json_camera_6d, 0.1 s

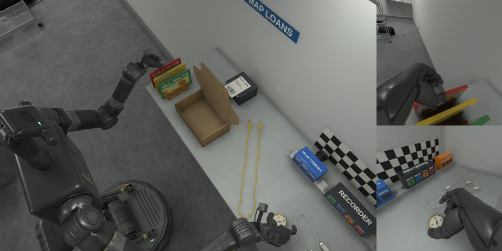R 351 357 1034, 42 -11 90, 84 43 -33, 47, tips 15 4 125, 15 90 125, 6 44 74, -10 40 66, -21 39 60. L -140 -311 1373, 70 2 71, 47 74 -48, 21, tips 15 -29 124, 21 -65 126, 4 -65 125, -12 -66 121, -28 -68 109. Base. Camera 1185, -10 -48 -87
{"right": {"position": [0.351, 0.357, 1.034], "rotation": [0.355, -0.894, -0.272, 0.836, 0.434, -0.335], "gripper": 0.047, "thumb": [0.015, 0.004, 0.125], "index": [0.015, 0.090, 0.125], "middle": [0.006, 0.044, 0.074], "ring": [-0.010, 0.040, 0.066], "little": [-0.021, 0.039, 0.060]}, "left": {"position": [-0.140, -0.311, 1.373], "rotation": [0.539, -0.670, -0.511, 0.467, 0.742, -0.481], "gripper": 0.021, "thumb": [0.015, -0.029, 0.124], "index": [0.021, -0.065, 0.126], "middle": [0.004, -0.065, 0.125], "ring": [-0.012, -0.066, 0.121], "little": [-0.028, -0.068, 0.109]}, "base": [0.000, 0.000, 0.000]}

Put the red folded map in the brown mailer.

{"right": {"position": [0.353, 0.367, 1.057], "rotation": [0.355, -0.894, -0.273, 0.836, 0.434, -0.335], "gripper": 0.047, "thumb": [0.015, 0.004, 0.125], "index": [0.015, 0.089, 0.126], "middle": [0.007, 0.044, 0.074], "ring": [-0.010, 0.040, 0.066], "little": [-0.021, 0.039, 0.060]}, "left": {"position": [-0.136, -0.301, 1.390], "rotation": [0.539, -0.669, -0.511, 0.467, 0.743, -0.480], "gripper": 0.021, "thumb": [0.015, -0.029, 0.124], "index": [0.021, -0.065, 0.126], "middle": [0.004, -0.065, 0.125], "ring": [-0.012, -0.065, 0.122], "little": [-0.028, -0.067, 0.109]}, "base": [0.000, 0.000, 0.000]}
